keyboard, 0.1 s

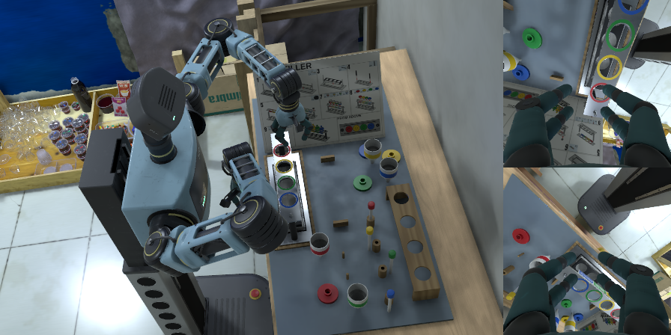R -190 1360 921, 0 100 1, -76 -1 65, 29, tips 18 -23 131, 19 23 131, -19 22 131, -19 -22 131. L -65 1375 1176, 1 100 0, -95 0 -30, 41, tips 19 29 130, 19 -28 130, -19 -29 130, -19 28 130. Base. Camera 1601, -11 79 61, 99 14 0

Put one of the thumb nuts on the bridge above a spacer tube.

L> d9 r13 w18 q3 x23 thumb 0 -9 -2 index 0 14 -4 middle 0 14 -4 ring 0 -13 -4
